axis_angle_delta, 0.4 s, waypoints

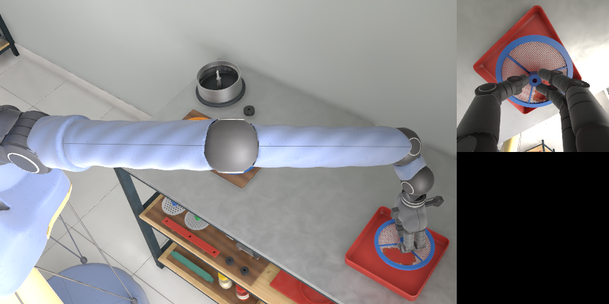R 277 -1167 101, 0 0 -100, -86 -51 0, 13, tips 0 -18 176, 15 18 178, -15 17 177. Base. Camera -594 -1150 1458, 58 31 -75, 35 -93 -12

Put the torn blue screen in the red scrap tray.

position: 0.0 0.1 -0.9; rotation: -0.95 0.22 0.21 0.4; gripper: 0.0; thumb: 0.0 1.1 -0.4; index: 0.0 -1.1 -0.4; middle: 0.0 -0.6 -0.2
base: 0.0 0.0 0.0
